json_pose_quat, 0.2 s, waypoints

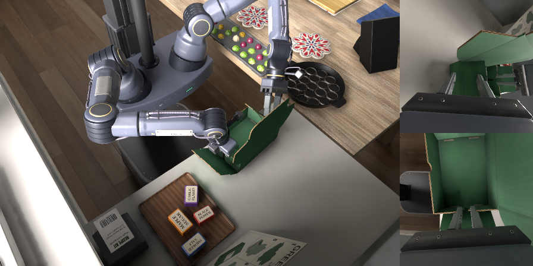R 523 -38 66, -3 26 -96, 99 12 0, 19. L 518 183 98, 51 -52 -68, -5 -81 58, 49. Base. Camera 957 -467 1034, -46 34 -82, 61 79 -1
{"right": {"position": [0.523, -0.038, 0.066], "rotation": [0.099, -0.656, -0.743, -0.088], "gripper": 0.019}, "left": {"position": [0.518, 0.183, 0.098], "rotation": [0.302, 0.915, 0.059, 0.261], "gripper": 0.049}, "base": [0.000, 0.000, 0.000]}

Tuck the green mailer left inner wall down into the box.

{"right": {"position": [0.524, -0.039, 0.058], "rotation": [0.097, -0.656, -0.743, -0.086], "gripper": 0.022}, "left": {"position": [0.519, 0.170, 0.090], "rotation": [0.240, 0.919, 0.055, 0.308], "gripper": 0.050}}
